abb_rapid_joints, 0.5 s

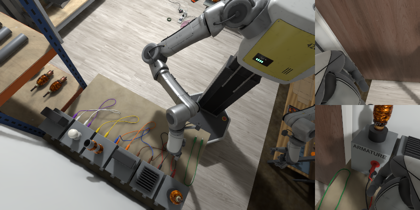R joints 25 45 -44 119 39 -68 66, 557 -146 932, -21 38 -90, 98 7 -20, 13, tips 16 30 122, 18 72 123, 7 47 80, -11 43 71. L joints -28 46 -33 133 -19 -67 91, 328 330 848, 12 -17 -98, -82 -57 0, 13, tips 16 -30 122, 18 -71 124, 7 -47 80, -11 -43 71. Torso joints 840. Base. Camera 739 -255 1720, -38 -13 -92, -48 87 8
T_ROB_R: MoveAbsJ [25.3,45.3,-43.9,119.3,39.1,-67.7,66.2], vmax, fine, tool0;
T_ROB_R: g_MoveTo 12.7;
T_ROB_R: Set_thumb [16.4,30.3,121.9];
T_ROB_R: Set_index [17.7,71.6,123.5];
T_ROB_R: Set_middle [6.9,46.6,80.0];
T_ROB_R: Set_ring [-11.1,43.2,71.1];
T_ROB_L: MoveAbsJ [-28.2,45.5,-33.0,133.4,-18.6,-67.1,91.3], vmax, fine, tool0;
T_ROB_L: g_MoveTo 13.0;
T_ROB_L: Set_thumb [16.3,-29.9,122.1];
T_ROB_L: Set_index [17.7,-71.5,123.7];
T_ROB_L: Set_middle [7.0,-46.6,80.0];
T_ROB_L: Set_ring [-10.9,-43.3,71.3];
Set_torso [840.2];
Set_base [0.0,0.0,0.0];

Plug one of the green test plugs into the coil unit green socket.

T_ROB_R: MoveAbsJ [35.9,47.9,-48.9,110.9,70.3,-61.8,28.1], vmax, fine, tool0;
T_ROB_R: Set_thumb [16.5,29.9,121.9];
T_ROB_R: Set_index [17.8,71.8,123.3];
T_ROB_R: Set_middle [6.8,47.0,79.5];
T_ROB_R: Set_ring [-11.1,43.8,70.6];
T_ROB_L: MoveAbsJ [-28.3,45.5,-33.0,133.4,-18.6,-67.1,91.3], vmax, fine, tool0;
T_ROB_L: g_MoveTo 13.4;
T_ROB_L: Set_thumb [16.5,-29.9,122.1];
T_ROB_L: Set_index [17.2,-71.9,123.6];
T_ROB_L: Set_middle [7.0,-46.8,79.9];
T_ROB_L: Set_ring [-10.9,-43.2,71.2];
Set_base [0.2,-0.1,0.0];
